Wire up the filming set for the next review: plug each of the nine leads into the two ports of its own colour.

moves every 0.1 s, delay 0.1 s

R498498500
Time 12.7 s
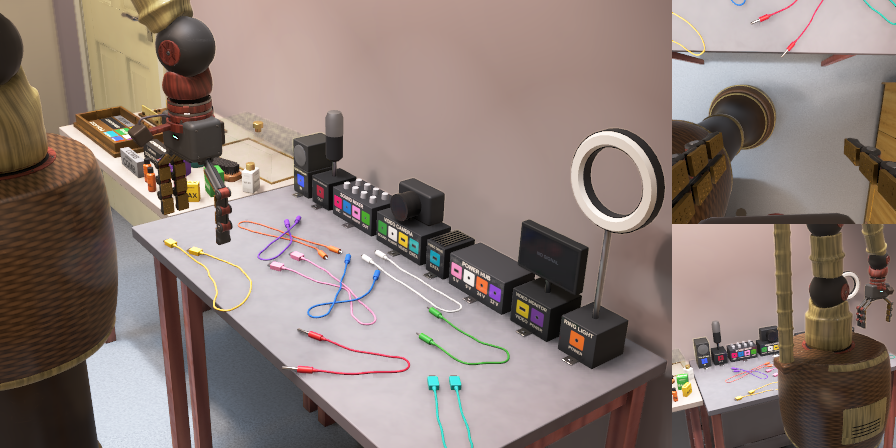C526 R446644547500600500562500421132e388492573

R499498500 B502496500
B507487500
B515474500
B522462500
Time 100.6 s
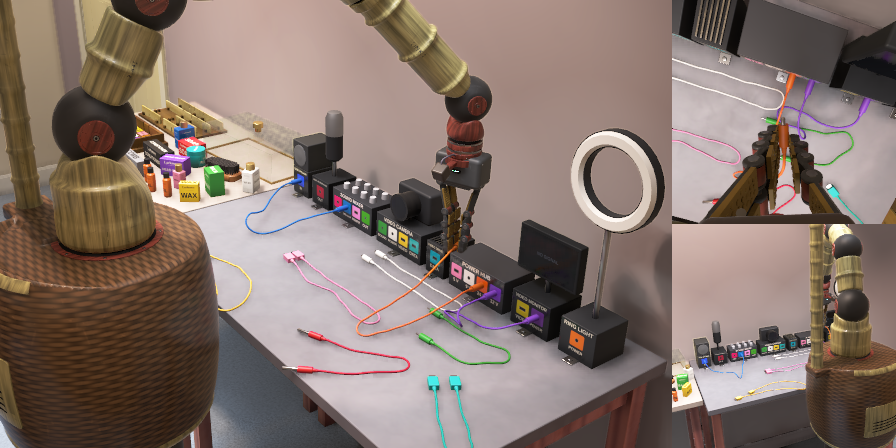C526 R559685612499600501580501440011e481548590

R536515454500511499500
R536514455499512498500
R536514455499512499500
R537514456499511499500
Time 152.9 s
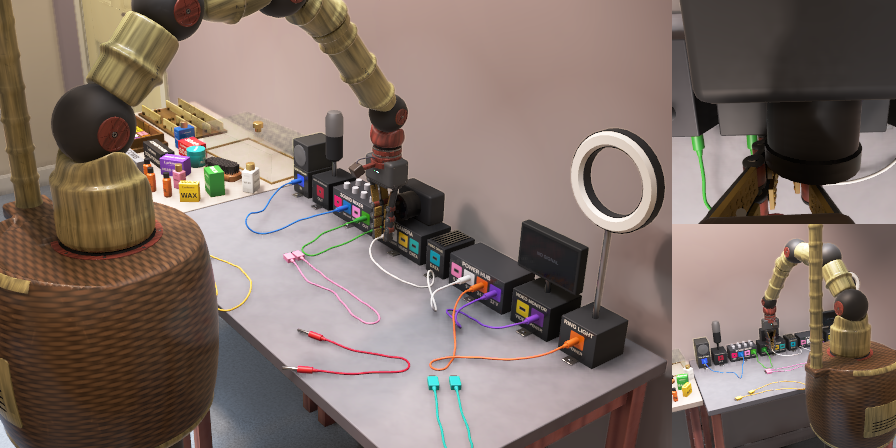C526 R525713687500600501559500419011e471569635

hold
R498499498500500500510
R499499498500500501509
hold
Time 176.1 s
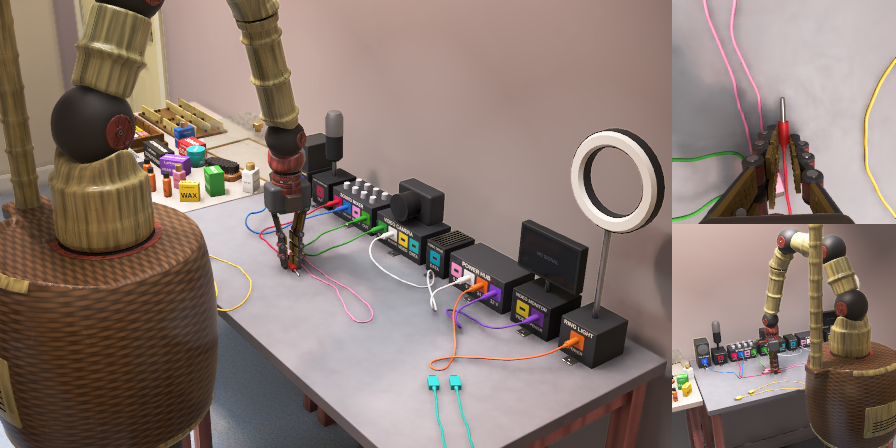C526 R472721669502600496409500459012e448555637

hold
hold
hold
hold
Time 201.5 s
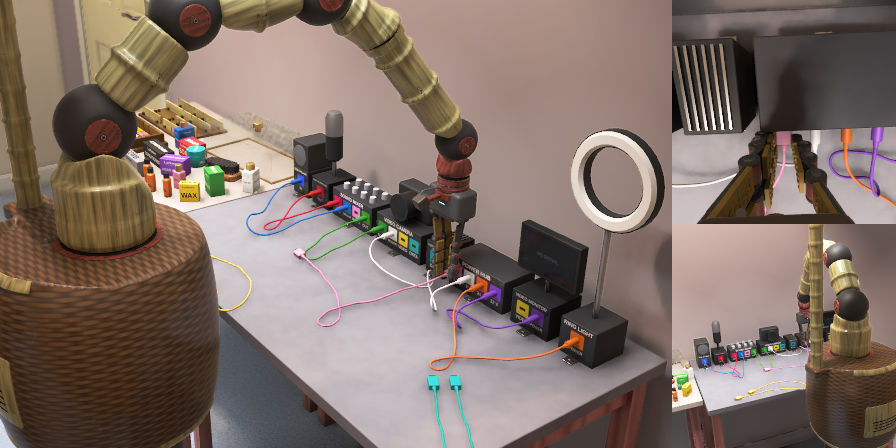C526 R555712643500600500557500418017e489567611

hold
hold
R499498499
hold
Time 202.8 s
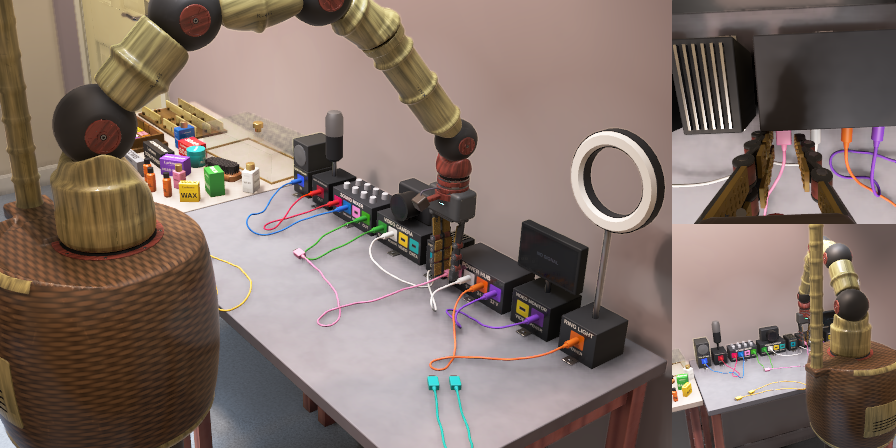C526 R555713643500600500557500418025e489567611

R499501500
hold
R498499500
R498498499500500500475
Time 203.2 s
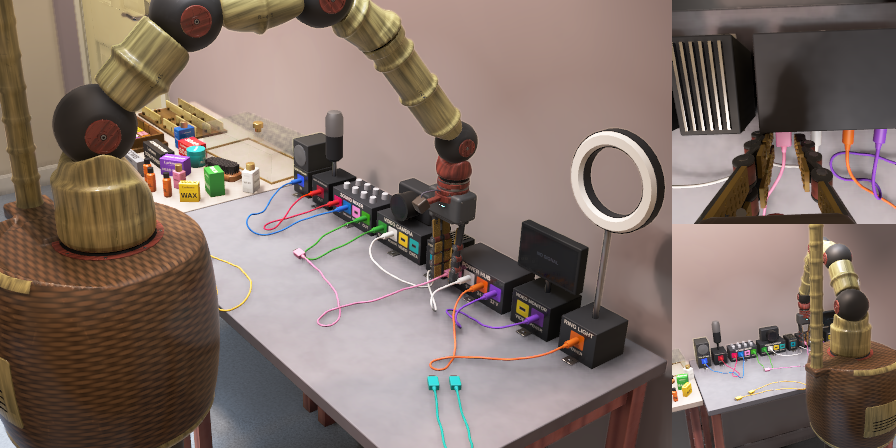C526 R555713643500600500558500418025e489568611

hold
hold
hold
hold
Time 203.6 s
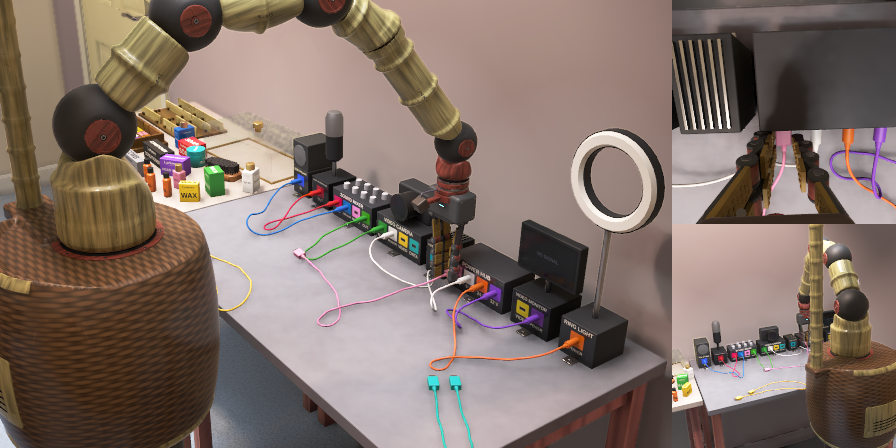C526 R555713643500600500558500418018e489568611

hold
hold
hold
hold
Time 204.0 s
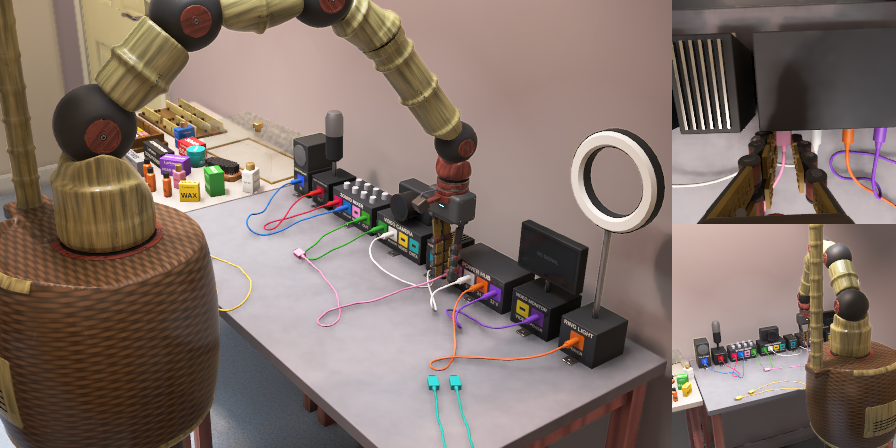C526 R555713643500600500558500418017e489568611

hold
R502497502501500499500
R504496503501500498500
R507495505
R509495506501500498500
R511494508502500497500
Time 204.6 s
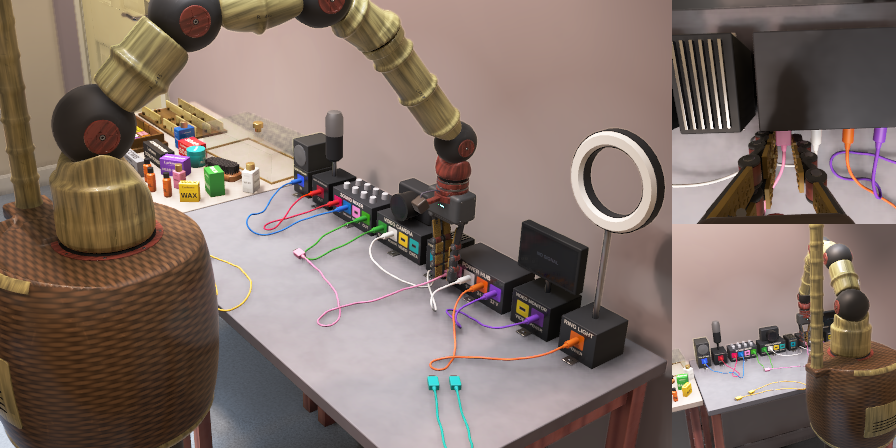C526 R555713643500600500558500418017e489568611

R513493509
R514493510
hold
R510495507
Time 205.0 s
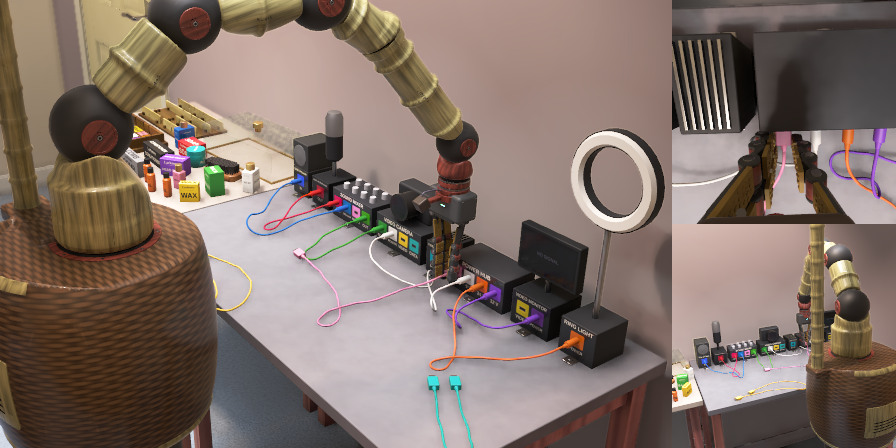C526 R555713643499600500558500419017e490570611

R506496505502501496500
R502497502501501498500
R498498499
R497499499501500499500
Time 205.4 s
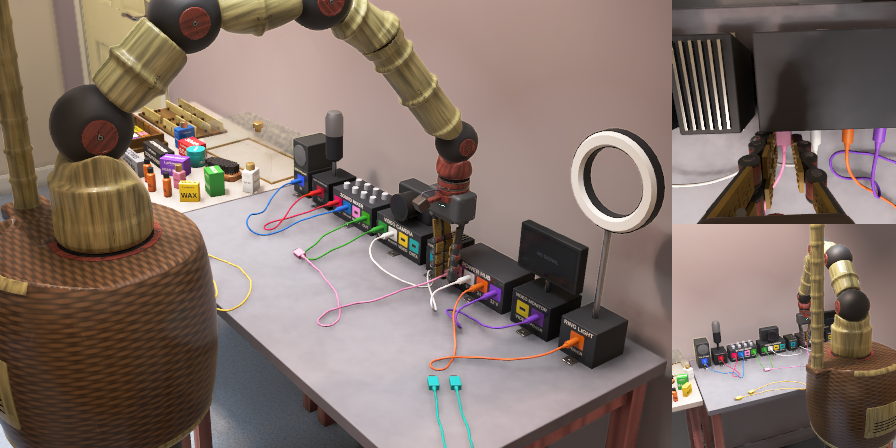C526 R555713643499600500558500418017e489568611

hold
hold
R498498499500500500510
R498498499500500500508
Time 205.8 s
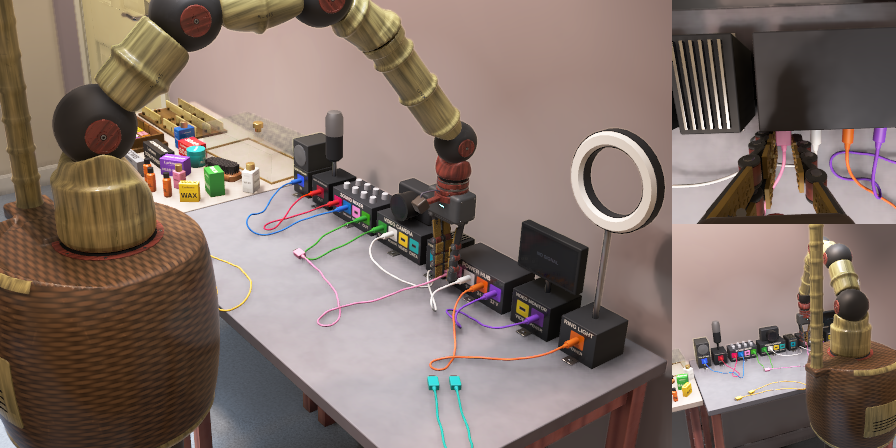C526 R555713643500600500558500418017e489567611

R498499500
hold
hold
hold
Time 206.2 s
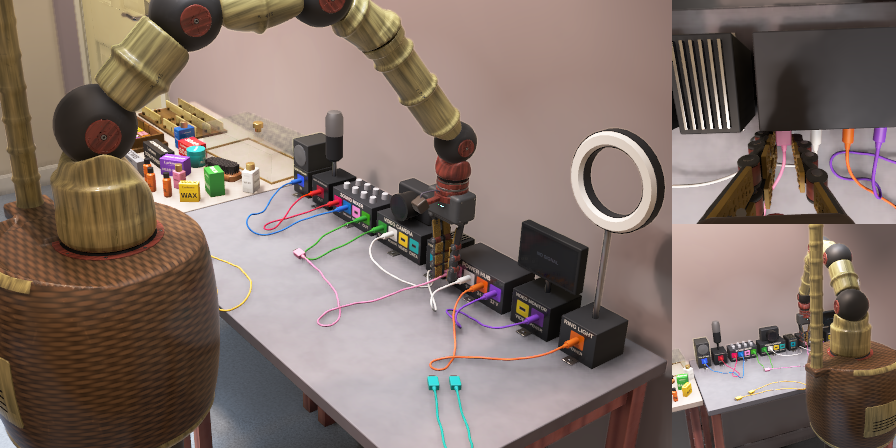C526 R555714643500600500558500418023e489568611

hold
hold
R497492498
R494483496
R488469493
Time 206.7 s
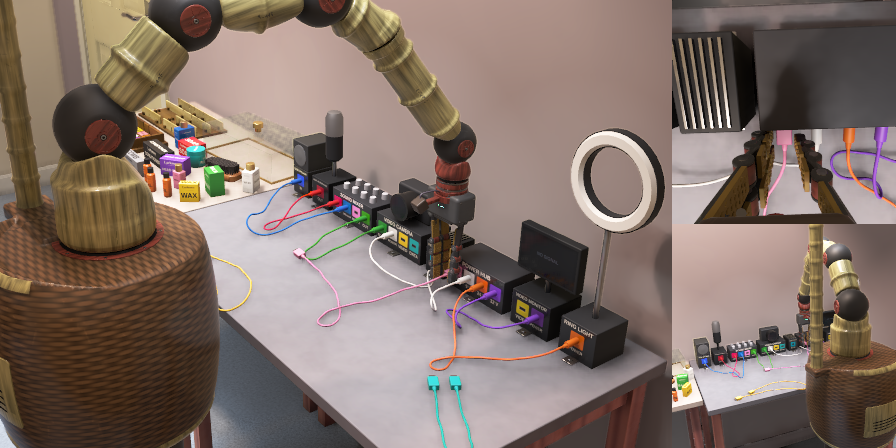C526 R554712643500600500558500418025e488565610

R482459492500498500525
R473455496500493500500
R466459503500487500500
R457472514500480501500
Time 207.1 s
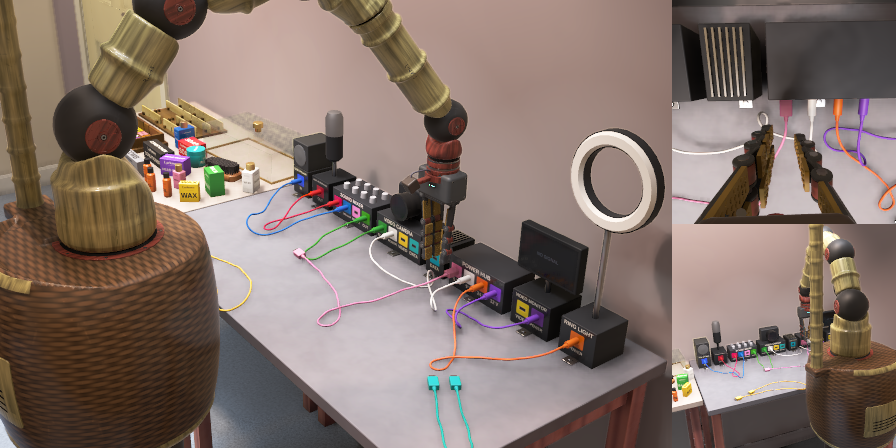C526 R546697640501600501563500422026e478550607

R453484524499475501500
R451494530499471501500
R451497532500470500500
R450499531500470501500
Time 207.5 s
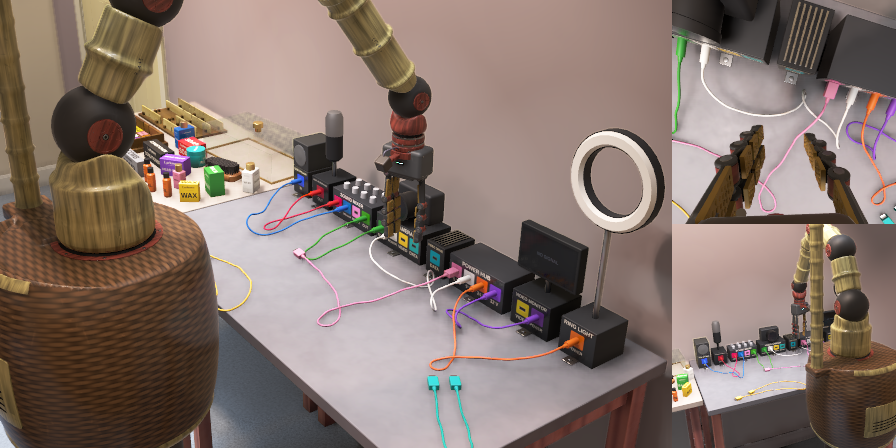C526 R528692649501600500586499448050e467543612

R451498531500470501500
R452498531500469501500
R451499530501469501500
R451499530501470501500
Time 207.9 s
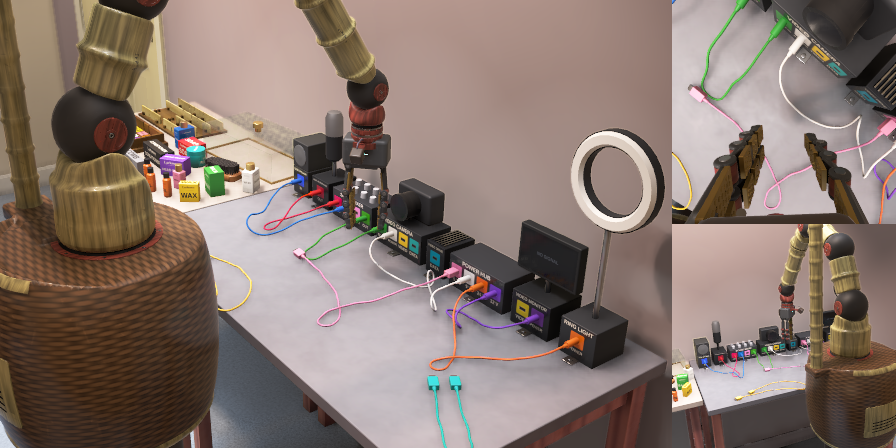C526 R508692662501600500599499488050e457540619

R452499530501470501500
R453501530501470500500
R454505528501472501500
R461515523500477501500
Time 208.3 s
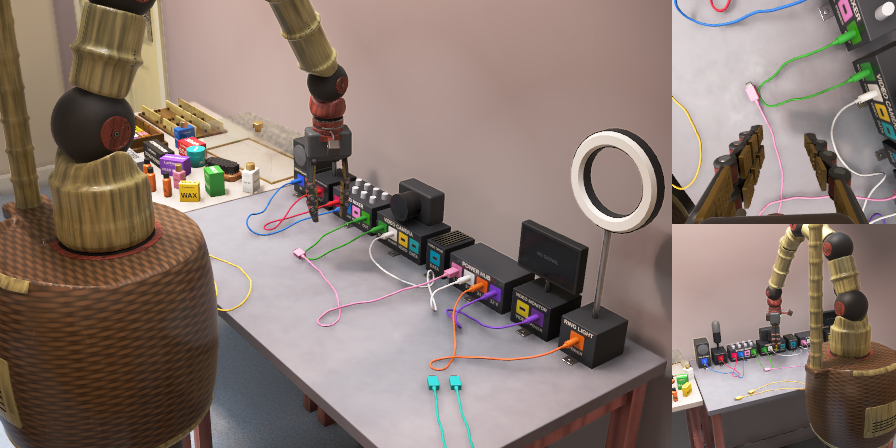C526 R488693674501600500596499529050e447539626

R471523518500482501500
R484525510501489501500
R493517505501495501500
R498508499501499500500
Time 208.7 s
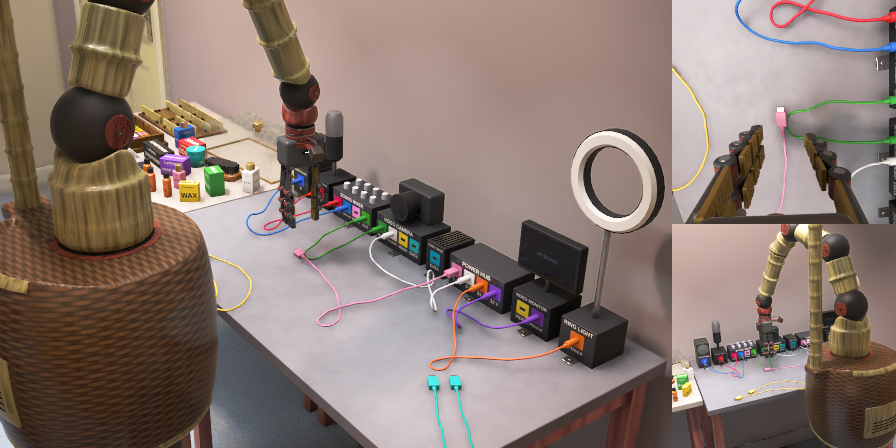C526 R478701681500600500587500550050e446544633

hold
R500498498
hold
hold
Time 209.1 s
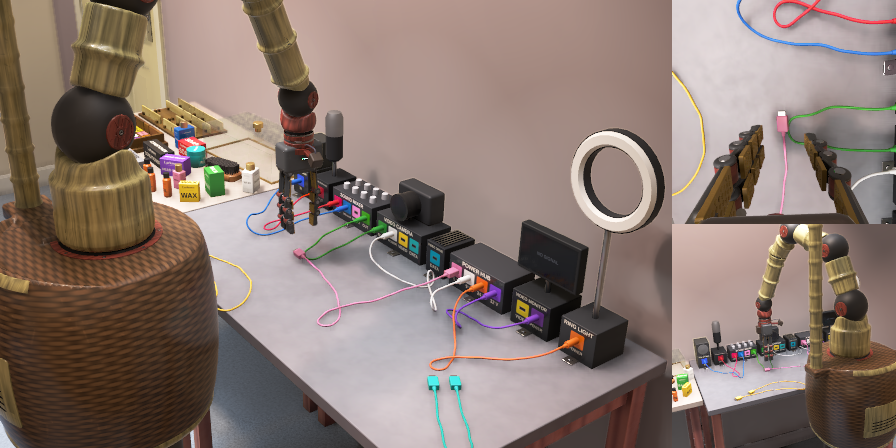C526 R478703681500600500587499550050e446545633

hold
hold
R501498498
hold
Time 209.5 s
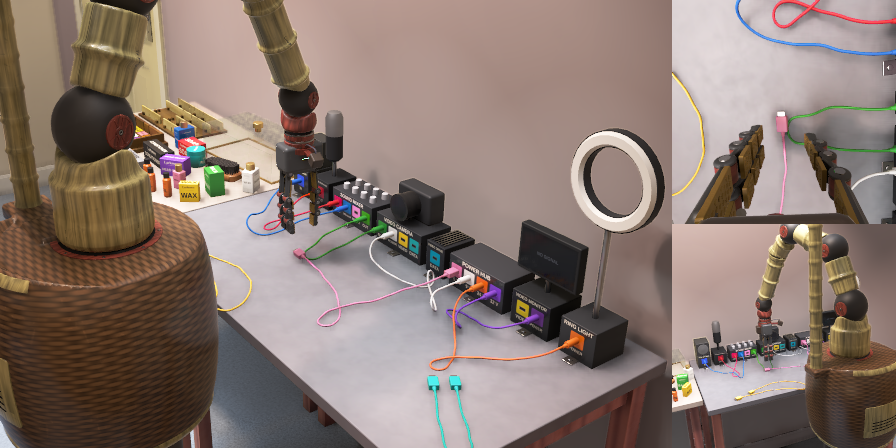C526 R478703681500600500587500550050e446545633

hold
hold
R496499502500499500478
R493499506
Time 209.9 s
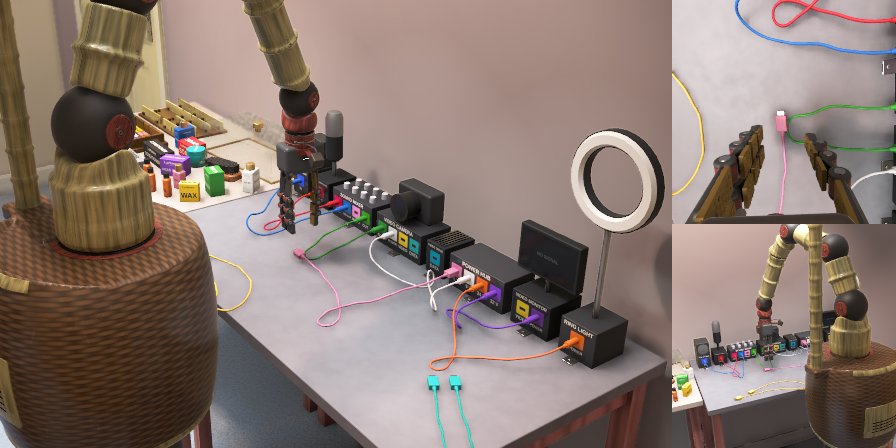C526 R478703681500600500587500550050e446545633

R488501511500498500500
R487505514501498500500
R489516511
R495527505
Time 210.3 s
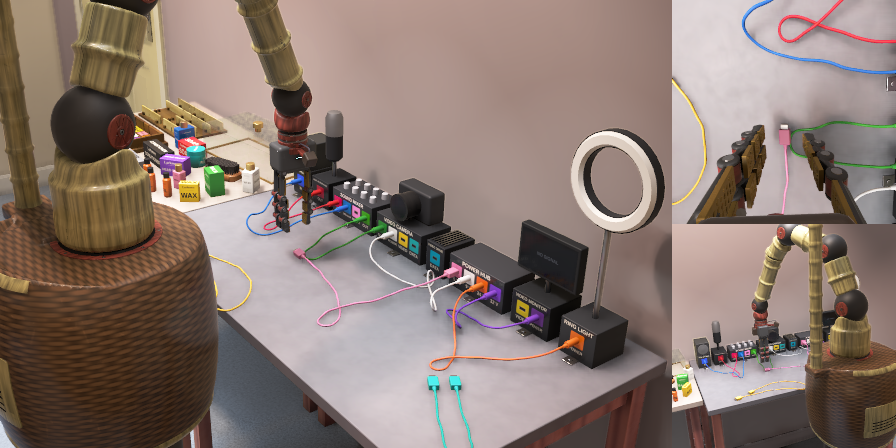C526 R473706686501600501585499552038e444547637

R498533500500500501500
R500532499
R500524498
R499515498
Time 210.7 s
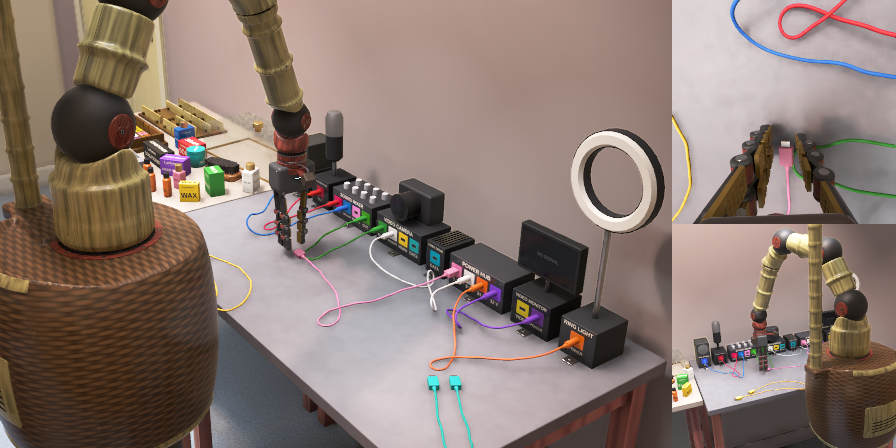C526 R473719687499600500585501552028e447557643

R499507498
R499503498
R502500497
R503499495
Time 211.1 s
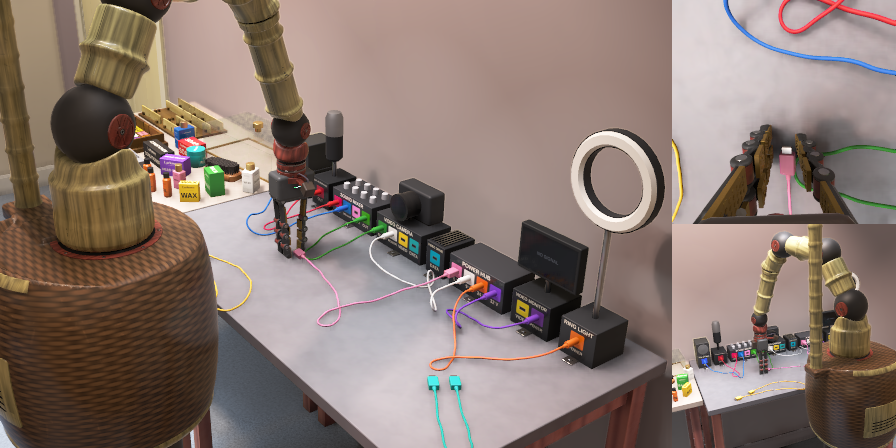C526 R473721686500600500585500552028e448559643

R506499490
R507499486
R509499483
R509499483
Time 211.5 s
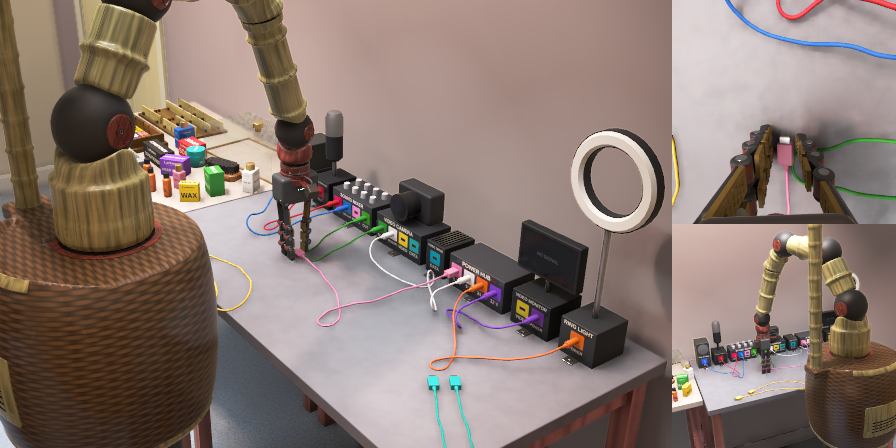C526 R476721682500600501585500552028e450558641

R507499487
R504499492
R502499496
hold
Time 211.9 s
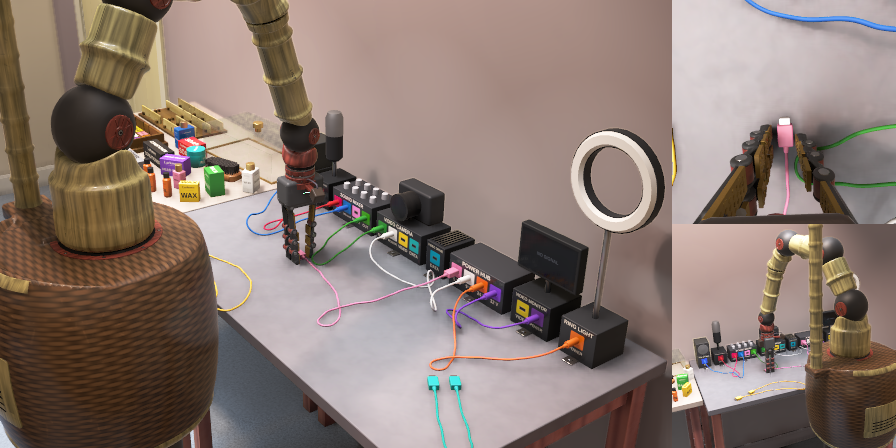C526 R478721679500600501585500552028e451558639

hold
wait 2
R501500499500501500500
R501501499500502500500
R502501499500502500500
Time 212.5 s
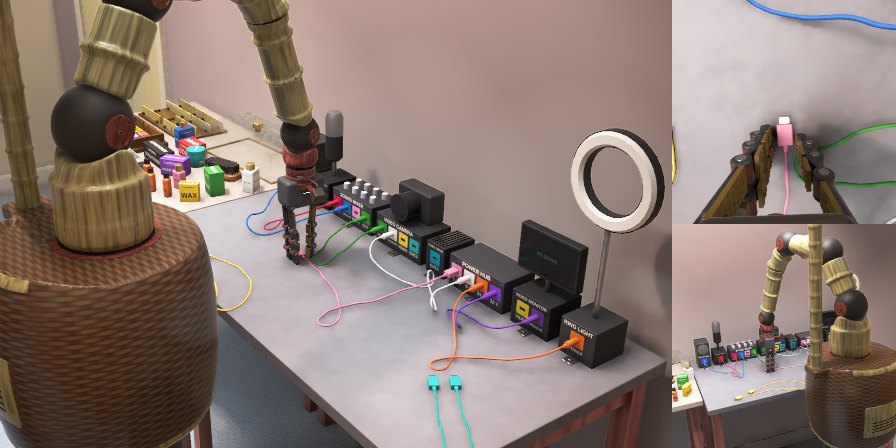C526 R478721679500600501586500552028e452558639

R501501499500502500500
R501501499500501500490
R500501499500500500490
R500501499500500500490
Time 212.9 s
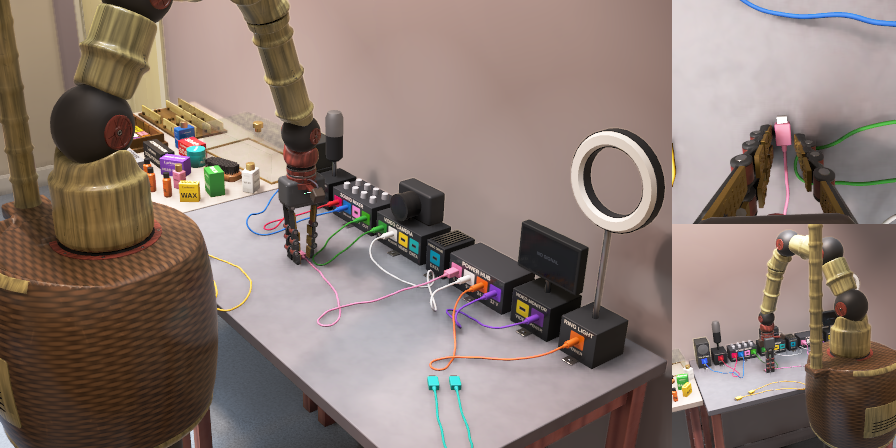C526 R479721679500600500587500550028e452558639

hold
hold
R500501498500500500473
hold
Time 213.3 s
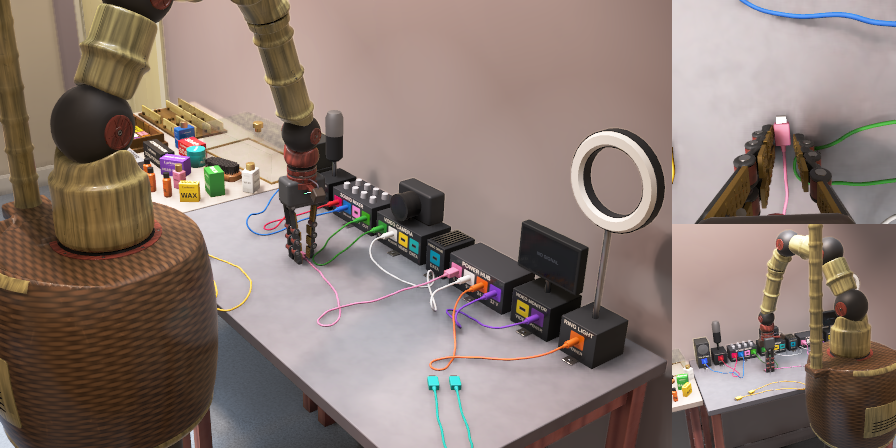C526 R479722679500600501587500550019e452558639

hold
hold
hold
hold
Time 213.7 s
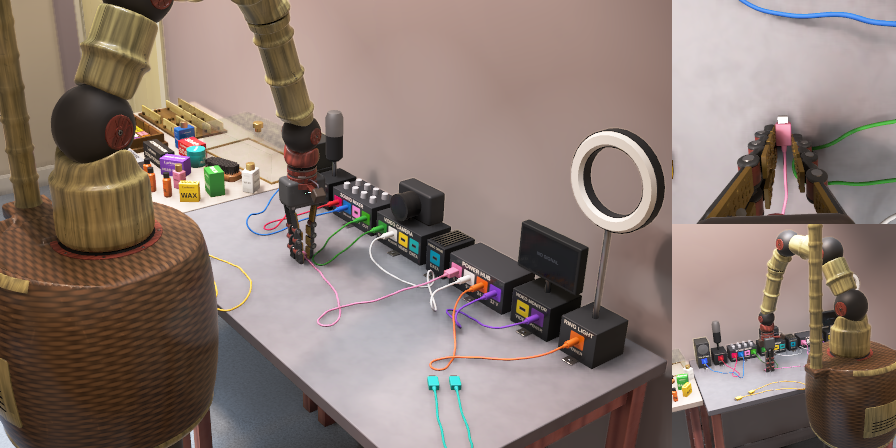C526 R479722679500600501586500550018e452558639

hold
hold
hold
R498495498
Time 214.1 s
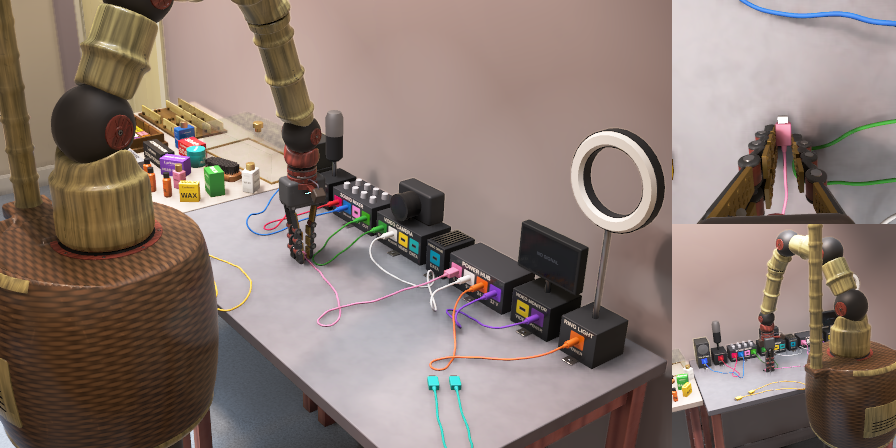C526 R479722679500600501587500550017e452558639

R499487498500501500500
R501474503501504500500
R504463506500509500500
R508463513500519500500
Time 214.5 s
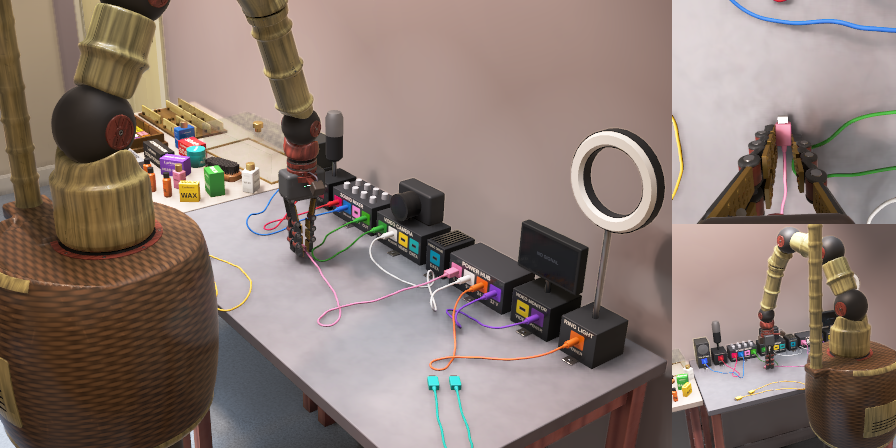C526 R479713680500600501589500545017e450552637

R512470520500529500500
R516482528500538500500
R518491532500543500500
R520497533500545500500
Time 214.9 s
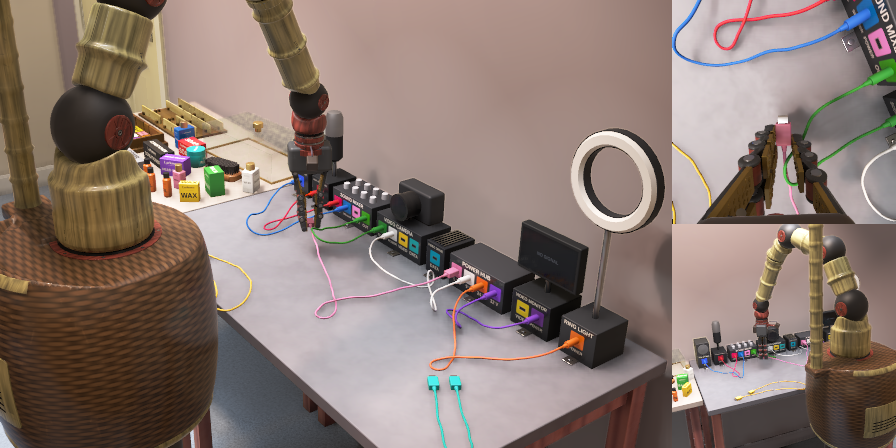C526 R485705690500600500600500499017e450551638

R519498532501546500500
R519498531501546500500
R519499531501545499500
R517503527501539499500
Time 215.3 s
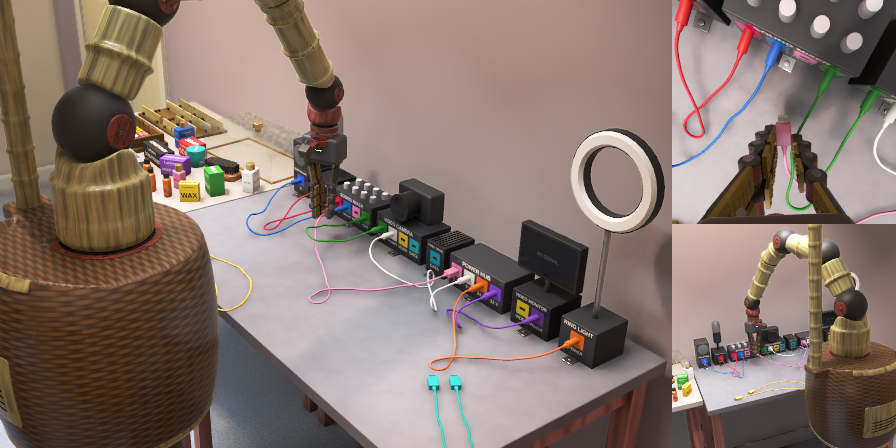C526 R492706704500600500580500440017e453558644

R515507523501531500500
R512512515501519500500
R510515510501510500500
R506514503
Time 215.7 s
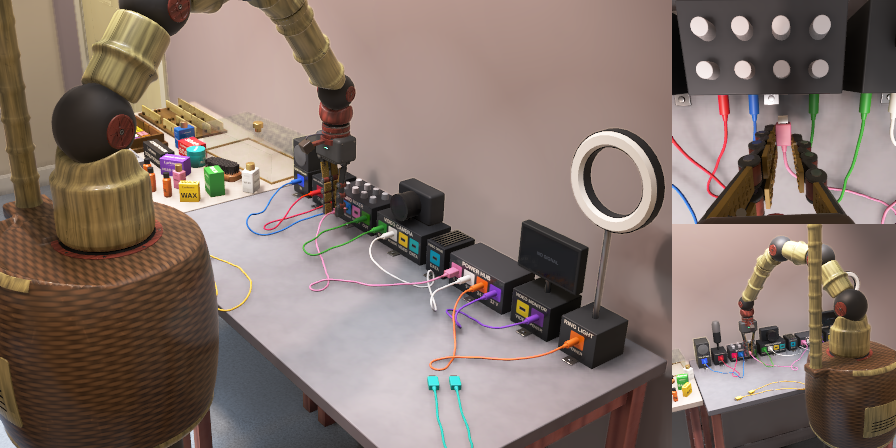C526 R497711711500600501558501418017e456566649

R503508501
R501502500500500499500
hold
hold
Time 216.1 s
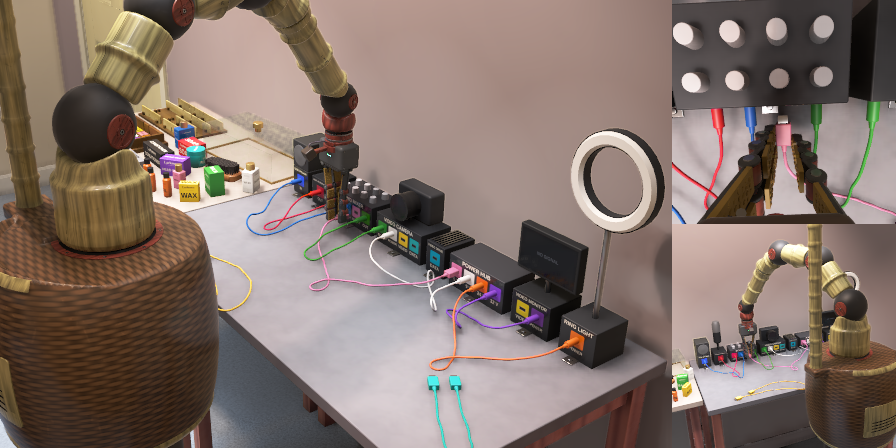C526 R498713712500600501557500418017e456569650

hold
R503498500
R506497502
R508497503
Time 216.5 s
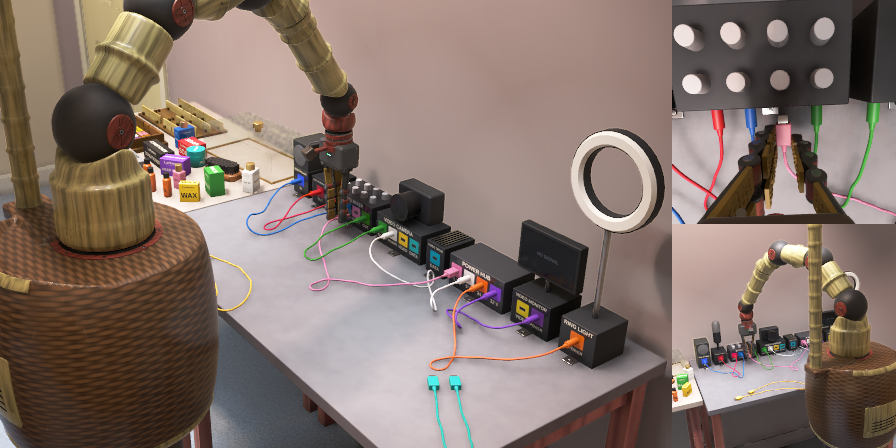C526 R499713713500600501557500418017e457569650

R507498503
R506498502501500500500
R505497502
R505497502
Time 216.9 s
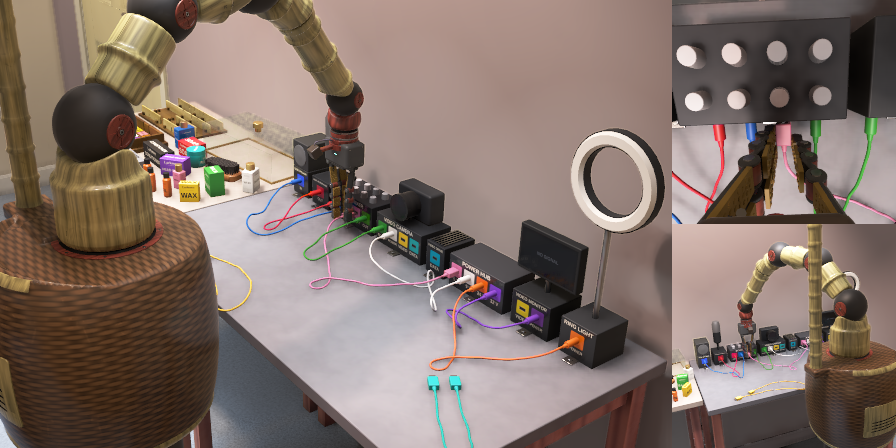C526 R502713714500600501557501418017e458571650

R505497503501500499500
R506496504
R508496505501500498500
R510495506
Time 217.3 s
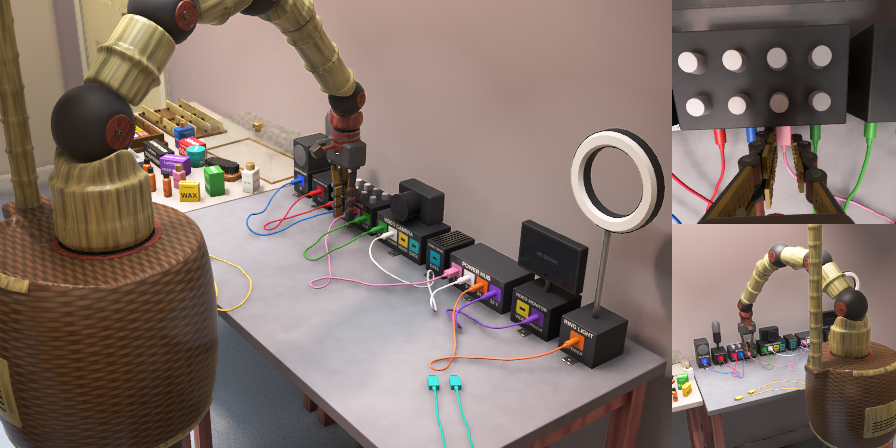C526 R503713715500600501557500418017e459572650

R511495507502500498500
R511494507503500498500
R512493508503500497500
R513493509
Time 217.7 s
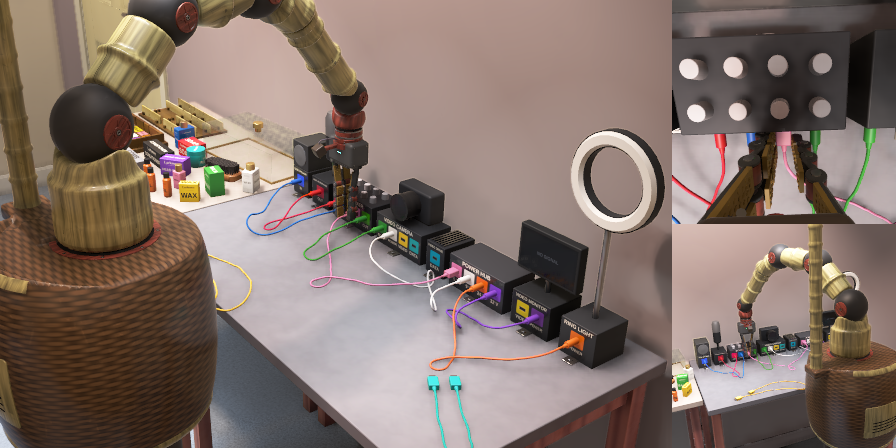C526 R504713716499600500558501418017e460573651

R512493508
R509495506
R505496504503501497500
R501497501502501498500
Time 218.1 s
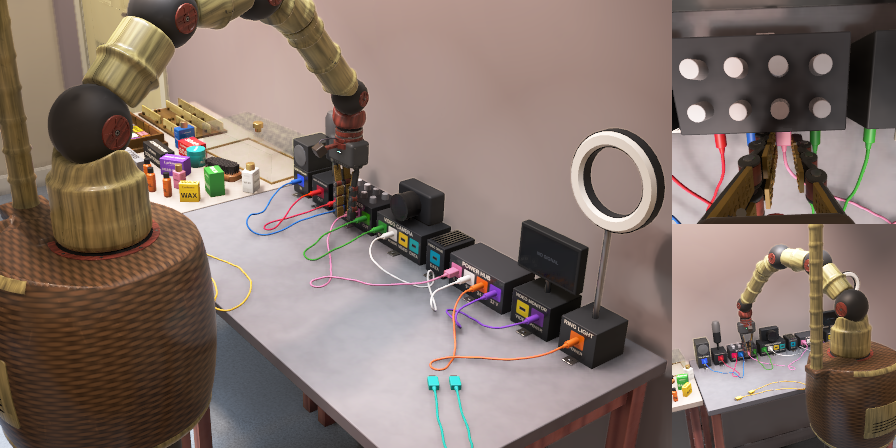C526 R504713716499600500558501418017e460573651

R498498498501501499500
R498498498
R498498497
hold
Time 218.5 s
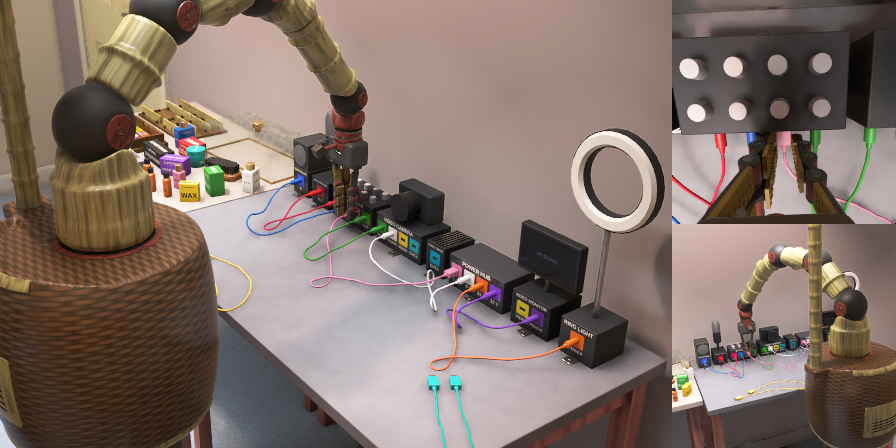C526 R504713715500600501557501418017e459572650

hold
R499498498500500500510
R499498498500500500508
hold
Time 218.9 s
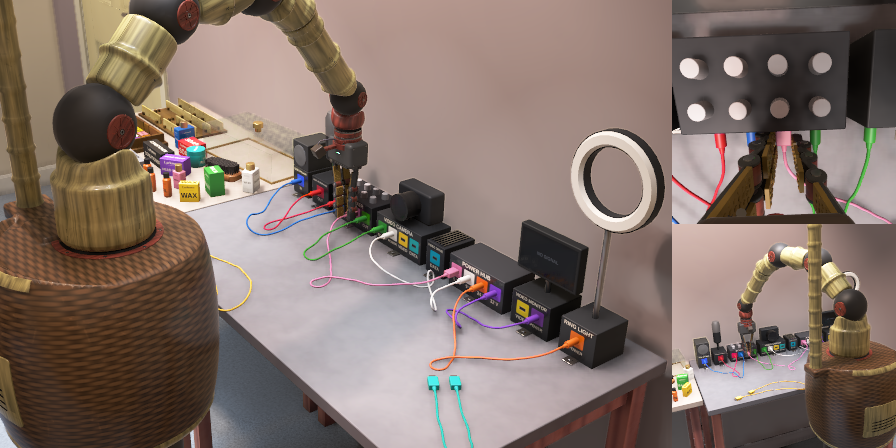C526 R504713715500600501558501418018e459571650

hold
hold
hold
hold
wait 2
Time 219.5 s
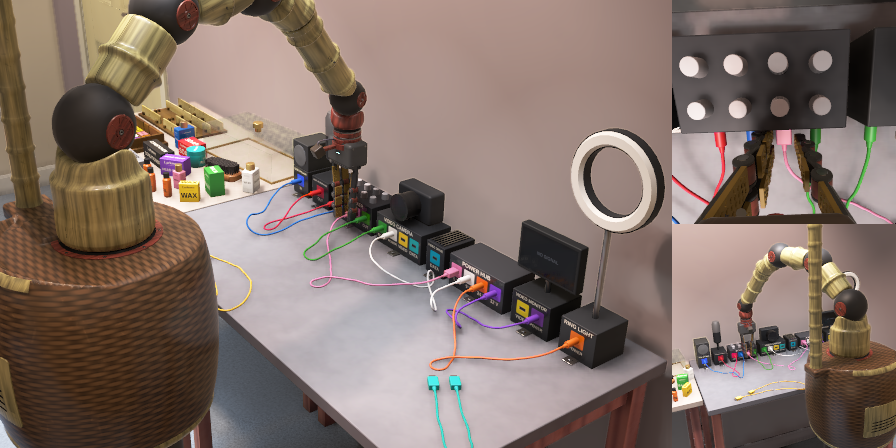C526 R503713715500600501557501418025e459571650

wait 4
R497491497
R494482494
R489467490
R486457483500499500525
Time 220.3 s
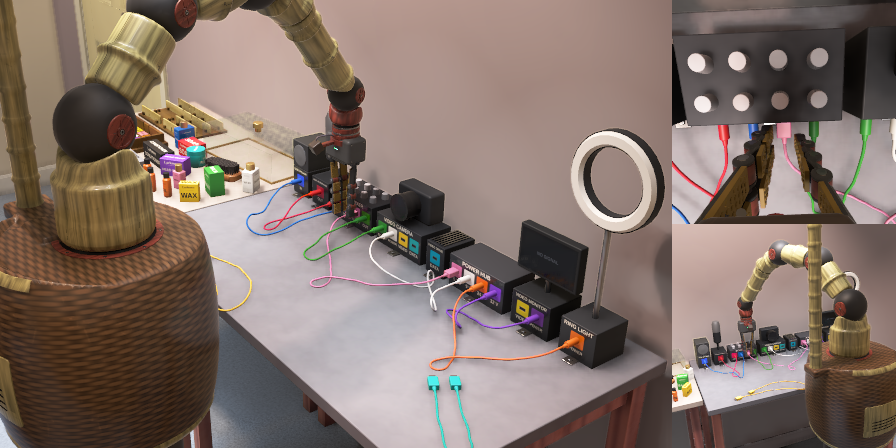C526 R501707714500600501557501418025e457565648

R489454473500497501500
R494461462499495501500
R503475451499493501500
R510487444499491500500
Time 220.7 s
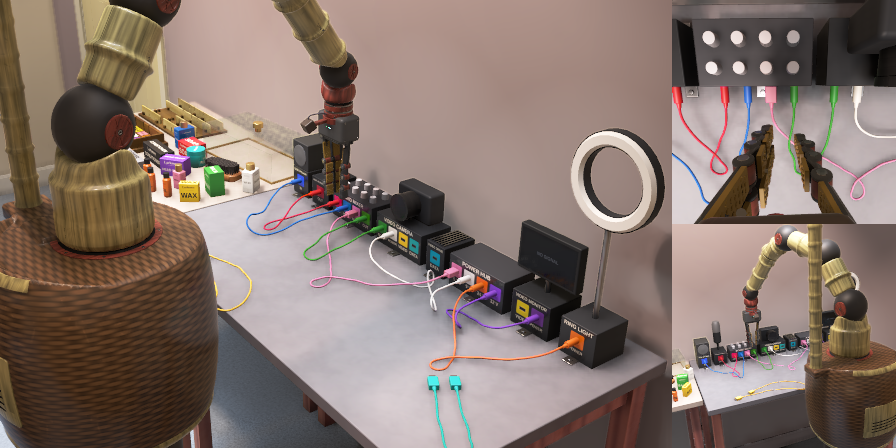C526 R499692700500600502562501422025e453550638

R515496440499490501500
R516498440499489500500
R516499440499489500500
R515498441499489500500
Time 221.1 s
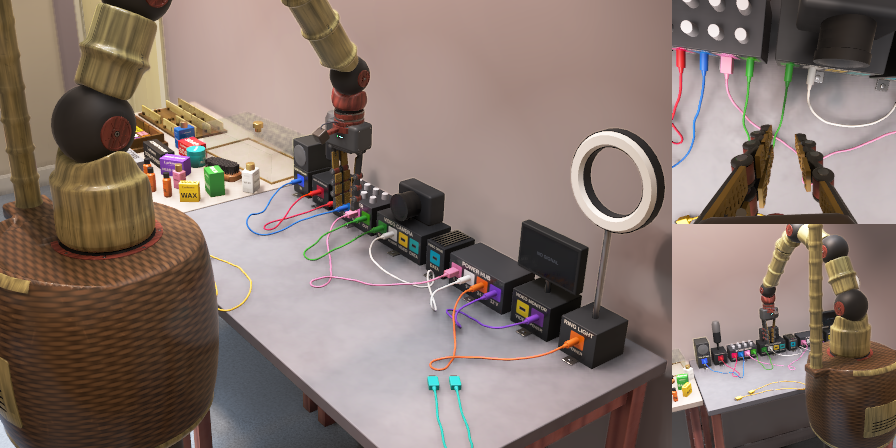C526 R506692677500600501573501432034e457543626

R515498440499489500500
R516498441500489500500
R516499440500489500500
R516499441499490500500
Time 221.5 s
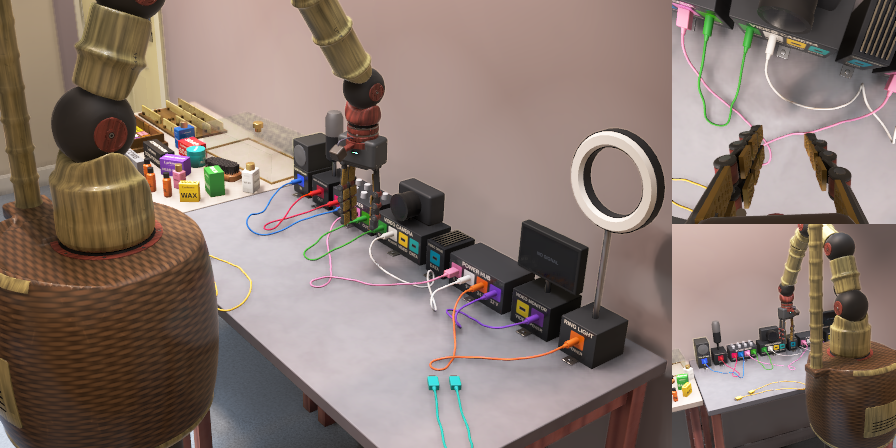C526 R512691654500600502583501444050e461539613

R515499441499490500500
R515498442499489500500
R516498441499489500500
R515499441499489500500
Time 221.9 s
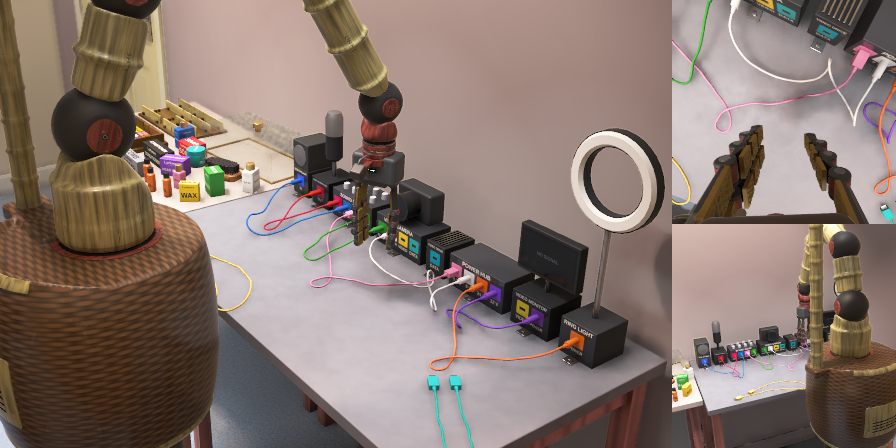C526 R519691631499600501590501457050e464537601

R516499441499490499500
R516498442499490499500
R515498442499489499500
R515499442499489500500
